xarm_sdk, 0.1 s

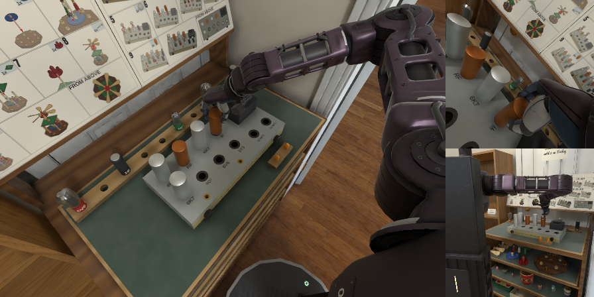R 408 -428 126, 1 1 -100, 99 -14 1, 31, tips 13 17 104, 20 60 106, 5 60 105, -8 35 47, -18 35 42. Base. Camera 255 -15 614, 17 -54 -83, -96 -29 -1
arm.set_servo_cartesian([407.6, -428.3, 126.2, 179.5, -0.9, 81.7])
arm.set_gripper_position(329)
arm.move_thumb(12.9, 16.6, 104.3)
arm.move_index(20.0, 60.5, 105.5)
arm.move_middle(4.8, 60.2, 105.1)
arm.move_ring(-8.0, 35.1, 46.8)
arm.move_little(-18.3, 34.8, 42.4)
base.move(0.0, 0.0, 0.0)

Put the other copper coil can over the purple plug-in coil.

arm.set_servo_cartesian([407.4, -427.7, 117.2, 179.5, -0.8, 81.7])
arm.set_gripper_position(177)
arm.move_thumb(13.7, 31.1, 101.0)
arm.move_index(19.0, 52.5, 104.0)
arm.move_middle(4.8, 52.5, 103.0)
arm.move_ring(-8.1, 34.3, 47.4)
arm.move_little(-18.0, 34.8, 42.4)
base.move(-0.1, 0.0, 0.0)
